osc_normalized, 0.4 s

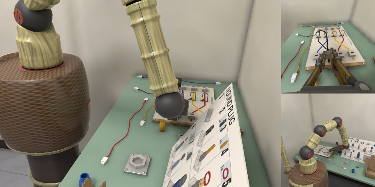R 579 -82 66, 20 83 -53, 97 -24 0, 15. Camera 468 -887 531, -4 89 -45, 100 4 0

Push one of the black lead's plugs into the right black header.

[0.005, 0.014, -0.031, 0.000, 0.000, 0.000, 0.99]
